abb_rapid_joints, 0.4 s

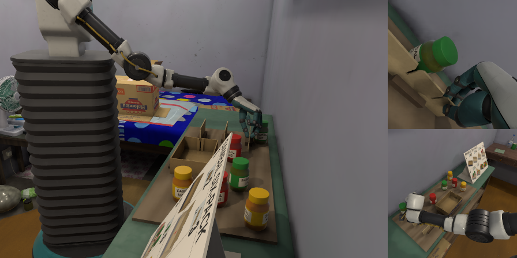R joints 41 2 41 -37 -50 28, 643 -347 65, -5 -37 -93, 94 -32 8, 0, tips 15 39 125, 24 54 125, 6 53 126, -10 40 65, -21 39 59. Torso joints 421. Base. Camera 268 -1282 450, 17 92 -36, 99 -16 4
MoveAbsJ [40.6,2.2,41.0,-36.7,-50.2,27.5], vmax, fine, tool0;
g_MoveTo 0.0;
Set_thumb [15.0,39.2,124.6];
Set_index [23.6,53.8,125.3];
Set_middle [6.1,53.2,125.8];
Set_ring [-10.0,40.0,65.4];
Set_little [-21.1,39.5,58.7];
Set_torso [421.4];
Set_base [0.0,0.0,0.0];

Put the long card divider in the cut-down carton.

MoveAbsJ [40.1,2.1,46.9,-34.4,-54.5,23.7], vmax, fine, tool0;
Set_thumb [16.1,52.2,119.8];
Set_index [22.1,47.7,123.2];
Set_middle [6.0,45.2,121.8];
Set_ring [-10.0,40.0,61.0];
Set_little [-20.0,39.5,55.4];
Set_base [0.1,0.1,0.0];
